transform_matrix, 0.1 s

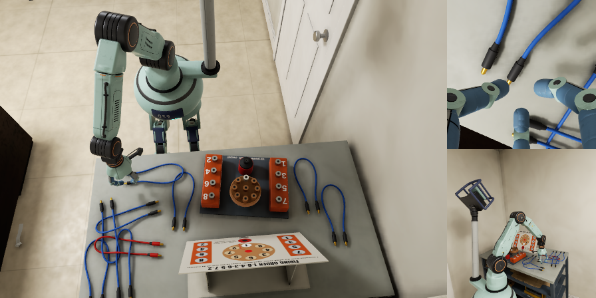R 436 -124 71, 0 0 -100, 99 11 0, 30, tips 0 -23 146, 20 12 147, -20 11 147. Base. Camera 962 231 1213, -49 2 -87, 4 100 0
matrix: -0.115 0.993 0.001 0.436 0.993 0.115 -0.001 -0.124 -0.001 0.001 -1.000 0.071; gripper: 0.030; thumb: 0.000 -0.023 0.146; index: 0.020 0.012 0.147; middle: -0.020 0.011 0.147
base: 0.000 0.000 0.000

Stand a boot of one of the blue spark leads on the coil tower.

matrix: -0.115 0.993 0.002 0.435 0.993 0.115 -0.001 -0.122 -0.001 0.002 -1.000 0.067; gripper: 0.031
